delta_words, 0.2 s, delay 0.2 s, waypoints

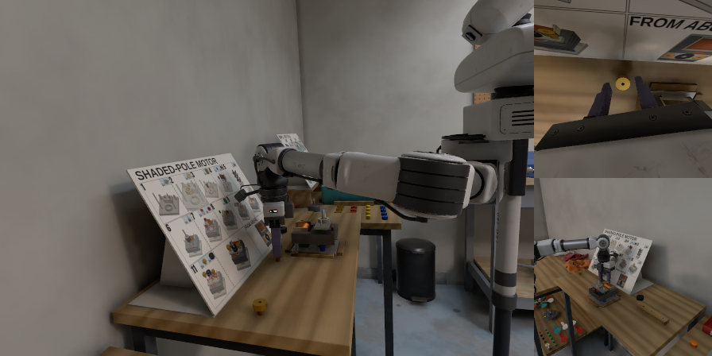R 5 270 716, 0 100 0, 5 0 100, 42. Base. Camera 304, -1 13 99, 100 7 0

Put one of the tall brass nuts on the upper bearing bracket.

R down 8 tipaway 0 B500500500
